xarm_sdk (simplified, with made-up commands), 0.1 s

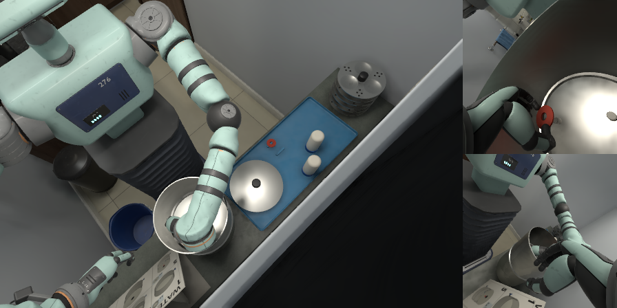R 429 -220 379, 0 0 -100, -17 99 0, 24, tips 13 21 104, 18 58 105, 3 58 106. L 427 -77 213, 13 1 -99, 85 52 12, 19, tips 14 -17 91, 14 -60 92, 5 -38 53. Base. Camera 611 15 989, -31 20 -93, 68 73 -7
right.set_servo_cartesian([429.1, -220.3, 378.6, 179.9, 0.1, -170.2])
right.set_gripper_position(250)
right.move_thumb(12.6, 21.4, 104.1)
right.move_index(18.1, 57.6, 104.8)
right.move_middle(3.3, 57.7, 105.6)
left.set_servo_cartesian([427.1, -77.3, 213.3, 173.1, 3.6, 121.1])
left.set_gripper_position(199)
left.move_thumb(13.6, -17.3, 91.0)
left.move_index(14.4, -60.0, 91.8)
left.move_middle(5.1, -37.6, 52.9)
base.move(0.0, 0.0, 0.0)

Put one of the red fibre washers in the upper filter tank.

right.set_servo_cartesian([429.1, -220.4, 378.5, 179.9, 0.1, -170.2])
right.set_gripper_position(254)
right.move_thumb(13.2, 21.8, 103.9)
right.move_index(18.1, 57.5, 104.8)
right.move_middle(3.3, 57.7, 105.7)
left.set_servo_cartesian([427.0, -77.5, 213.3, 173.1, 3.6, 121.1])
left.set_gripper_position(41)
left.move_thumb(13.9, -20.9, 89.1)
left.move_index(15.2, -54.7, 89.8)
left.move_middle(5.1, -37.7, 52.8)
base.move(0.0, 0.1, 0.0)
